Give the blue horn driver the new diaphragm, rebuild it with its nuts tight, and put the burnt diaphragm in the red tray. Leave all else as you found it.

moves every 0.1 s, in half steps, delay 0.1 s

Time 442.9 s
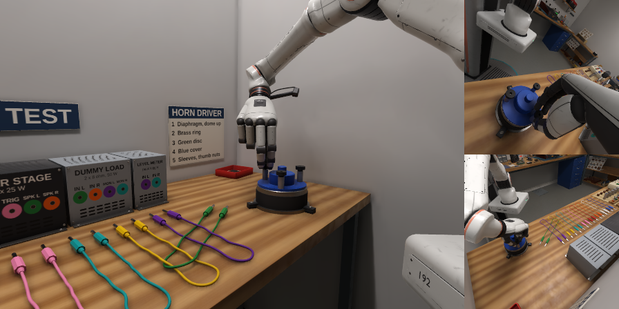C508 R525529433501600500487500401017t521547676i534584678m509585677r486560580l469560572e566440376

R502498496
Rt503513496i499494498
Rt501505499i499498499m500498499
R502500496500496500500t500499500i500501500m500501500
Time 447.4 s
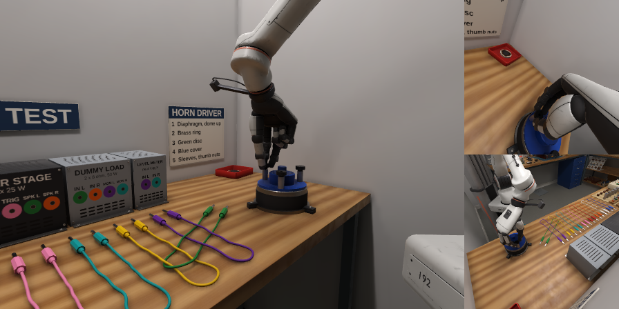C508 R525529432499600501560500580017t521547676i533585678m509585677r486559581l469559573e573413336

R503498500497604497500r499502499
R503500500499608499500
R504500499499610499500
R504500499499612499500
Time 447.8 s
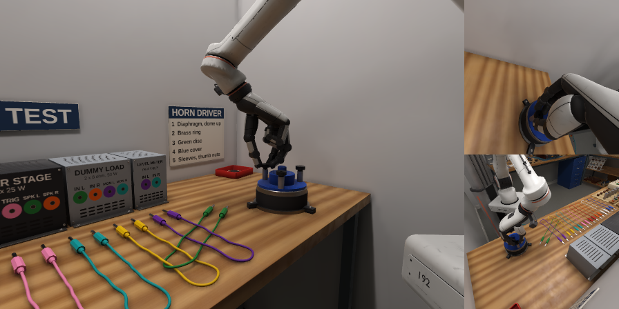C508 R525529433500600501597500524017t520546676i533584678m509585677r485561580l469560573e559424351

R503500497497610500500
R503500497499610501500
R503500497499610501500
R503498497499610501500
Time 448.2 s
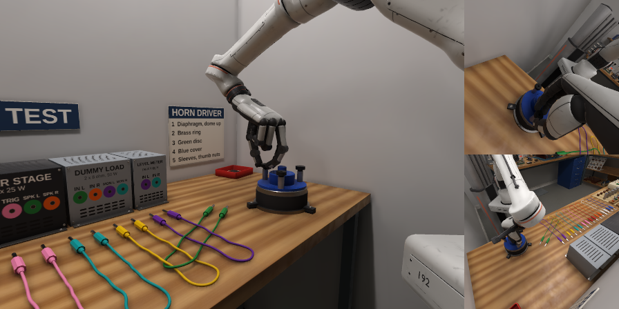C508 R525529433500600501583500444017t520547676i533584678m509585677r485561580l469560572e554439367

R503498497499606501500t504514496
R503498497498600504500
R503498497498592504500
R502498496500570503500
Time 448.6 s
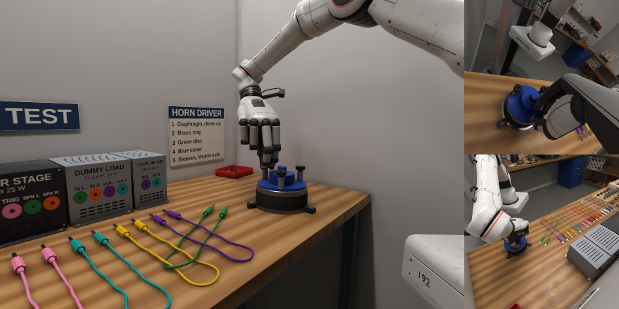C508 R525529433501600500509500400017t521547676i533585678m509585677r485561580l469560572e561443376

R502498496500532503500
hold
hold
Rt502510497i500496498m499497498
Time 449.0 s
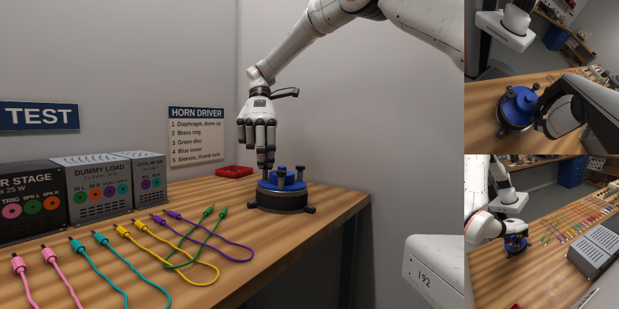C508 R525529433501600500486500401017t521547676i533585678m509585677r485561580l469560572e566441376

R502500496500492503500t501503500i500499500m500499500
R502500496501460501500t500499500i500501500m500501500
R500498497500426500500t500499500i499502500m501502500
R500500497500406500500t500499500i500502500m500502500
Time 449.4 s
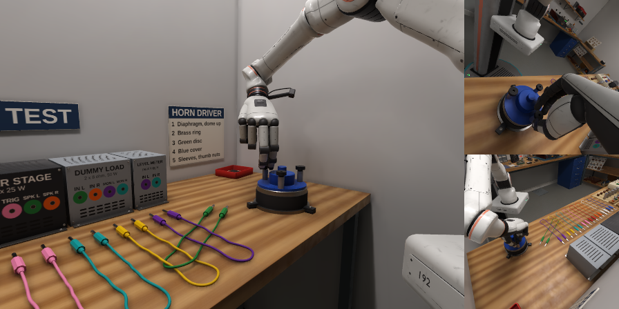C508 R525529432499600500498500400019t521545677i534585678m509585677r485561580l469560572e565441376

R500500497499400499500t500499499i500503500m500503500
R500498497500396497500t500495499i500507500m500506500r500499502l500499502
R499498499502390496500t500494500i500506500r501497505l501497504
R501498499502388496500t500496500r501495506l501497508
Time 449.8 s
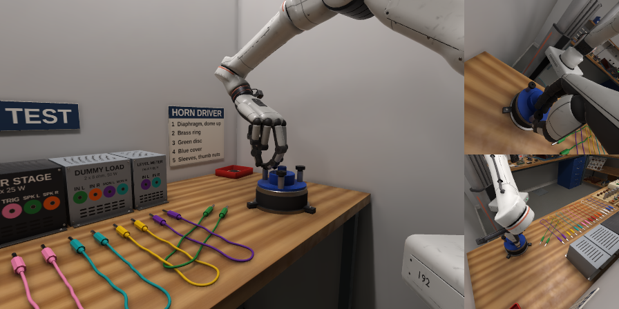C508 R525530433498600500574501433029t521541676i533591678m509591677r485560581l468559574e556441371

R501498499500390497500t500500501r500498508l501499505
R501498499501390499500m500503501l501499503
R500496497501388499500r500501505l501500502
R499494496501388499500r500500503l500500502
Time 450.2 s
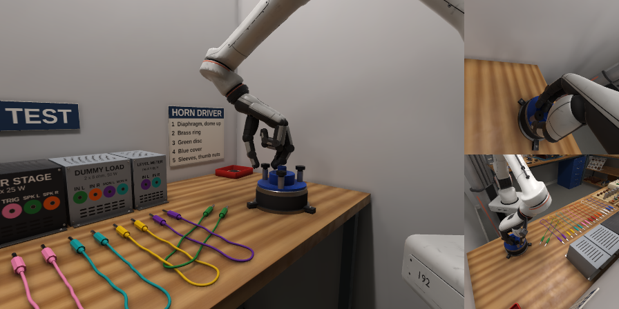C508 R525530433499600499600501510033t521539677i533593678m509593677r486557590l469556580e556429357

R500496497503394500500r500500503l500500502
R502496496501396501500r500500502l500500502
R502498496501400501500l501500502
R502498496501406501500l501500502
